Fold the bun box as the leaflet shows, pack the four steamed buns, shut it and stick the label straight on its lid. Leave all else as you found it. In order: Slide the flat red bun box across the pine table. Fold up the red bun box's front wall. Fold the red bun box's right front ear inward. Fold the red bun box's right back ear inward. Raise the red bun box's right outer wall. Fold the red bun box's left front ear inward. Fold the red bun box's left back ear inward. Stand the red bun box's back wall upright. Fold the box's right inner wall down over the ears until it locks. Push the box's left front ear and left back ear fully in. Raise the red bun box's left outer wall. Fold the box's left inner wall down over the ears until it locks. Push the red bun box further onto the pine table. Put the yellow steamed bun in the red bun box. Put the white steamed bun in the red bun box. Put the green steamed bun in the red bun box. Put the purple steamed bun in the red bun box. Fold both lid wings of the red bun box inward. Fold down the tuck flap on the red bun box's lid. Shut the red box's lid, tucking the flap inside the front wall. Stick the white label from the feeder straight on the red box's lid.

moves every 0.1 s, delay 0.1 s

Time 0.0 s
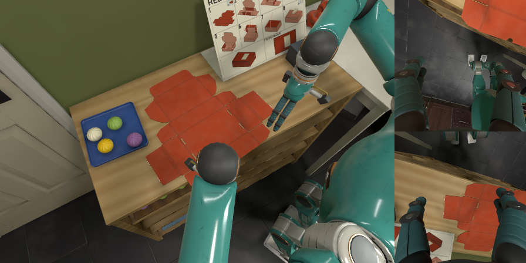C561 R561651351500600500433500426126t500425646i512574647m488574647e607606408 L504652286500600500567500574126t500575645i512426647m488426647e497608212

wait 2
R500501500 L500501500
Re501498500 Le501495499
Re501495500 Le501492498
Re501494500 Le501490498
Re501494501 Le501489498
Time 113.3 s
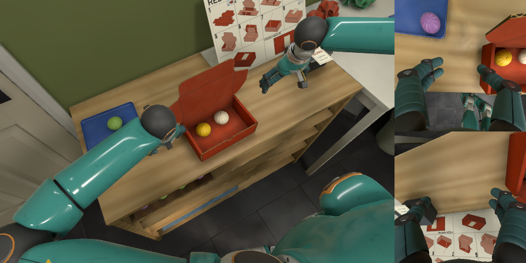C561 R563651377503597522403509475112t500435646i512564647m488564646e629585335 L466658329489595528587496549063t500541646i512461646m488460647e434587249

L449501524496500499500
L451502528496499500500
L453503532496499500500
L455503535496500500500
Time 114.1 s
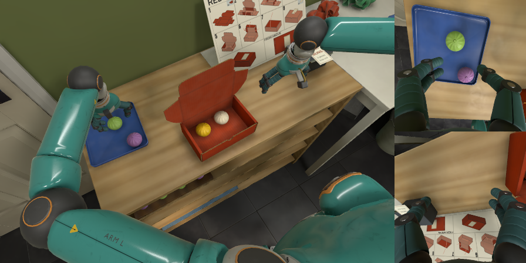C561 R563651378503597522403509475112t500435646i512564647m488564646e629585335 L425660351492598516586498551063t500541646i512461646m488460647e439599267

L484503518499500501500
hold
L499499501
hold
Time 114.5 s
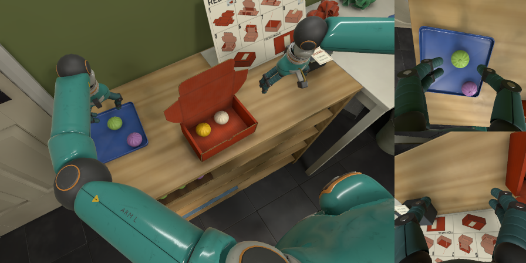C561 R563651378503597522403509475112t500435646i512564647m488564646e629585335 L417662359493599514586499551063t500541646i512461646m488460647e445601279

hold
hold
hold
L500519500
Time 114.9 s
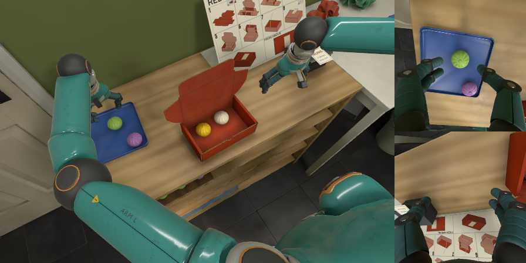C561 R563651378503597522403509475112t500435646i512564647m488564646e629585335 L417662359492599514586500551063t500541646i512461646m488460647e445601279

L501537500
L501540501
L500530501
L500520500
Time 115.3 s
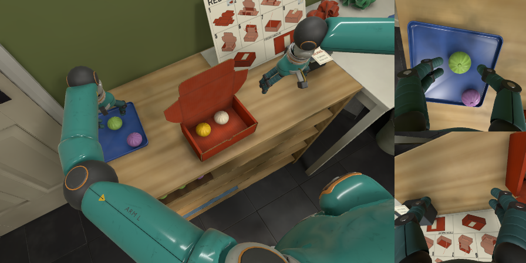C561 R563651377503597522403509475112t500435646i512564647m488564646e629585335 L418673359492599513586500551063t500541646i512461646m488460647e446606280

L500514499
L499507500
hold
hold
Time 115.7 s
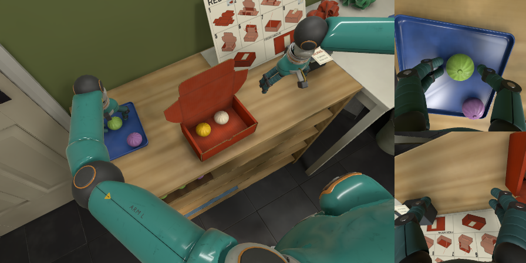C561 R563650377503597522403509475112t500435646i512564647m488564646e629585335 L417680359492599514586500551063t500541646i512461646m488460647e448609281

Lt500496500i500504500m500504500
Lt500495500i500505500m500505500
Lt500495500i500505500
Lt500495500i500505500m500505500
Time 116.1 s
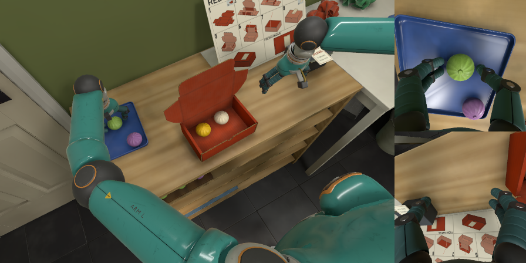C561 R563651377503597522403509475112t500435646i512564647m488564646e629585335 L417680359491599513586501551059t500538646i512463646m488461647e448609281

Lt500495500i500505500m500505500
Lt500495500i500505500m500505500
Lt500495500i500505500m500505500
Lt500500499i500499500m500505500
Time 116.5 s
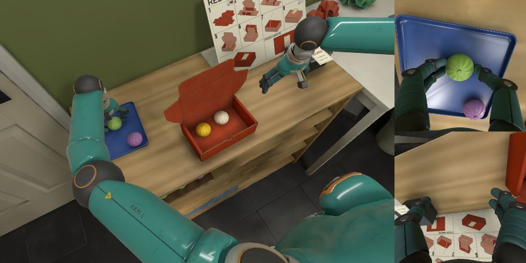C561 R563651377503597522403509475112t500435646i512564647m488564646e629585335 L417680359491599513586501551050t500533646i512468646m488464647e448609281

Lm500505500
Lm500505500
Lm500505500
Lm500505500
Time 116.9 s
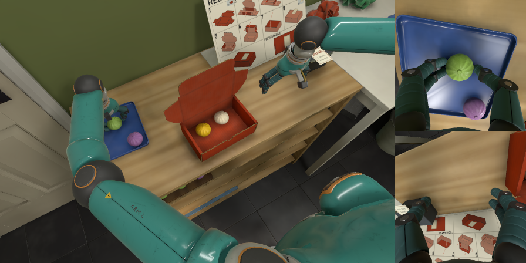C561 R563651377503597522403509475112t500435646i512564647m488564646e629585335 L417680359491599513586501551049t500533645i512467647m488467647e448609281

Lt500498500i500502500m500501500
Lt500494499i500504499m500503499
hold
Li500504499m500505499
hold
Li500504500
hold
L500498500
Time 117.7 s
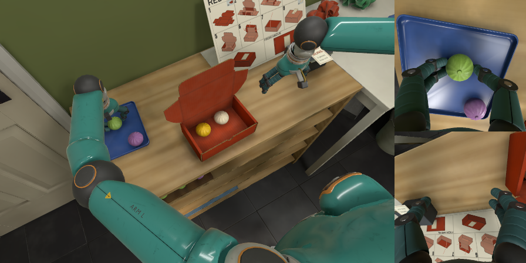C561 R563651377503597522403509475112t500435646i512564647m488564646e629585335 L417680359492599514586500551046t500532645i512469646m488468646e448609281

L500486500
L500472499
L503469497
L507475493
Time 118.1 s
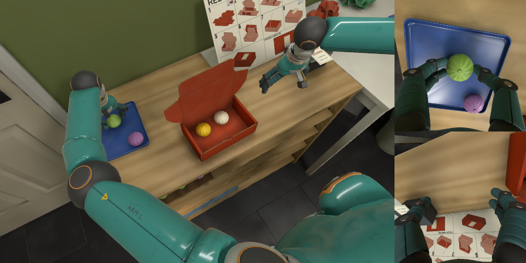C561 R563651378503597522403509475112t500435646i512564647m488564646e629585335 L417674359492599514586500551045t500532645i512470646m488469646e446606280

L518480485499500500500
L530483475499500501500
L539487469
L542489466499500501500t500495499
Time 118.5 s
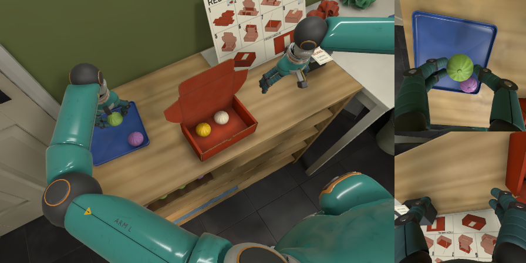C561 R563651378503597522403509475112t500435646i512564647m488564646e629585335 L427664351491599513586501551045t500532645i512470646m488469646e439599267

L543492467499500501500
L544493469499500501500
L545494470499499501500
L546494471
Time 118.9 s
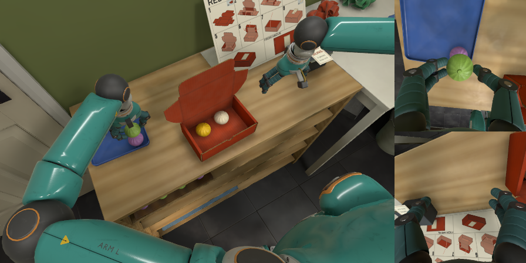C561 R563651378503597522403509475112t500435646i512564647m488564646e629585335 L444660340488598513586503551045t500532645i512470646m488469646e436594259

L547495474499500501500
L548496478
L550498487499500501500
L550499497
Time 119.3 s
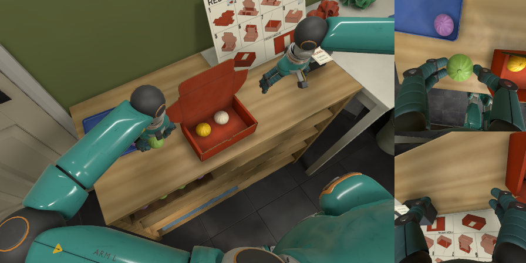C561 R563651377503597522403509475112t500435646i512564647m488564646e629585335 L464658329486598512586506551045t500532645i512470646m488469646e435592257

L551500507499499500500
L550501514
L550502518500500501500
L549502519500500501500
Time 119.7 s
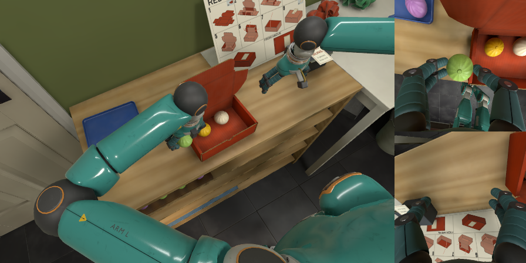C561 R563651378503597522403509475112t500435646i512564647m488564646e629585335 L486657331485598511585507552045t500531645i512470646m488469646e441602272

L543503518e530511539
L534507515e524501530
L519521508500500500500e514504515
L506534502
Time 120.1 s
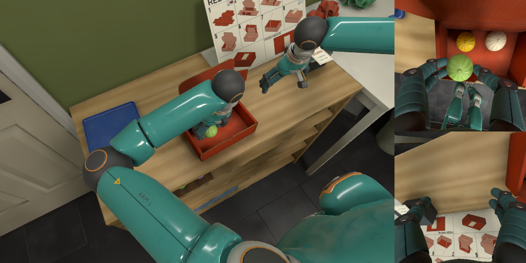C561 R563651378503597522403509475112t500435646i512564647m488564646e629585335 L506660340484598511585508552045t500531645i512470646m488469646e454608290

L500539500
L499535500
L499525500
L500516499t500496500m500503500
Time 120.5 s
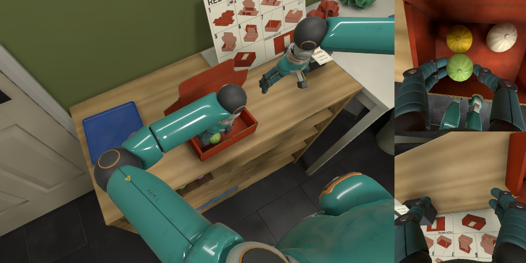C561 R563651377503597522403509475112t500435646i512564647m488564646e629585335 L506674340484598510585509552045t500531645i512470646m488469646e455614289

L500508500t500499500i500501500m500501500
Lt500501500i500499500m500499500
L500500500t500502500i500498500m500498500
Lt500503500i500496500m500496500
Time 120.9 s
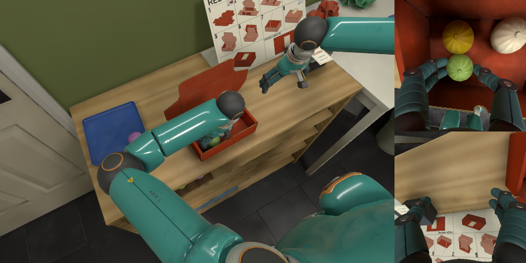C561 R563651377503597522403509475112t500435646i512564647m488564646e629585335 L506679340484598510585509552046t500532645i512470647m488469646e455616288

Lt500503500
Li500496500
Lt500502500
Lm500499500
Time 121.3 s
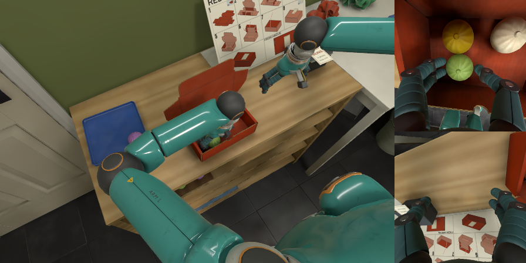C561 R563651378503597522403509475112t500435646i512564647m488564646e629585335 L506679340484598511585508552053t500536645i512465647m488465646e455616288

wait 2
L501479498
L502459496t500505500i500496500m500495500
L501459496
L495471495500501500500i500496500
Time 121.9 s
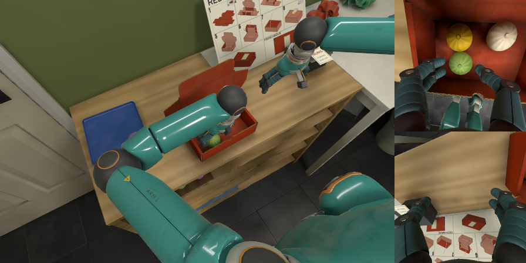C561 R563651378503597522403509475112t500435646i512564647m488564646e629585335 L507670339484598511585508552056t500537645i512464647m488464646e454612289

L479481491499504500500
L462486486499506500500
L452491482499508499500
L449494481500510499500
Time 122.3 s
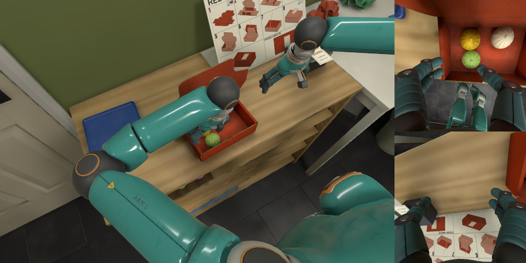C561 R563651378503597522403509475112t500435646i512564647m488564646e629585335 L498660335485598511588508547064t500541645i512460647m488460646e447604282

L448496484500511499500
L449497487499512499500
L451498494499514498500
L453500501499516498500
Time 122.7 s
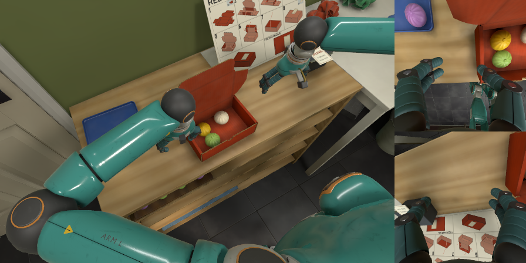C561 R563651377503597522403509475112t500435646i512564647m488564646e629585335 L476658328488598513594507533064t500541645i512460647m488460646e436591261

L453501509500518498500
L455503516500519498500
L458504521499519498500
L461505524499519498500
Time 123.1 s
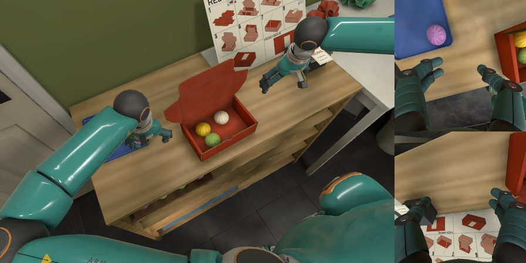C561 R563651377503597522403509475112t500435646i512564647m488564646e629585335 L456659330496599515600503508064t500541645i512460647m488460646e435584251

L464506527500520498500
L469507527501518499500
L482505518500511500500
L494501506500504500500
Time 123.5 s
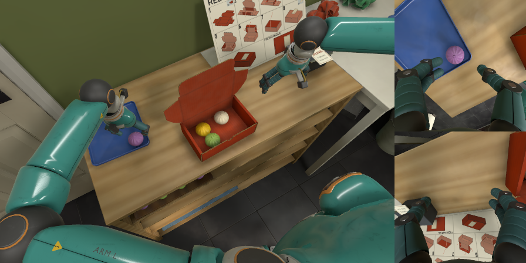C561 R563651378503597522403509475112t500435646i512564647m488564646e629585335 L440661341503599515598500480064t500541645i512460647m488460646e435591257

hold
hold
hold
L500501500
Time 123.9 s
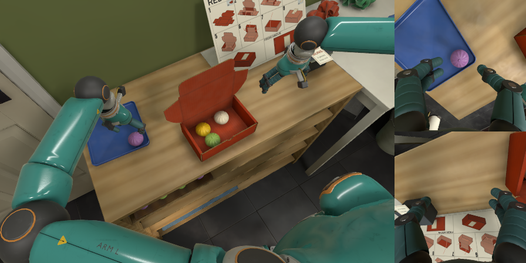C561 R563651377503597522403509475112t500435646i512564647m488564646e629585335 L438662342504599515597500477064t500541645i512460647m488460646e436592259

L499511501
L498530502500499500500
L498539501
L499532501
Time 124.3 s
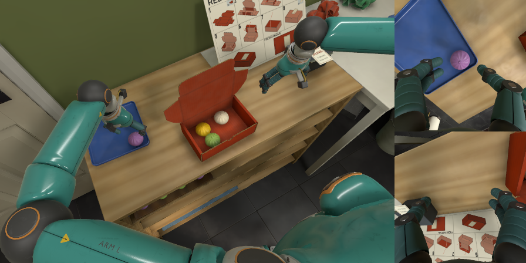C561 R563651377503597522403509475112t500435646i512564647m488564646e629585335 L438668342504599515597500477064t500541645i512460647m488460646e436595260

L498522501
L497517501
L496512501
hold
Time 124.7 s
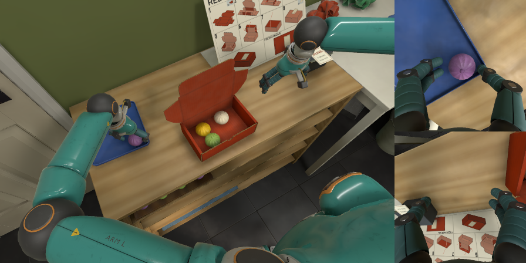C561 R563651377503597522403509475112t500435646i512564647m488564646e629585335 L437679343504599515597500478064t500541645i512460647m488460646e437601261

Lm500499501
hold
L500502500500500500500t500495500i500505500m500505501
hold
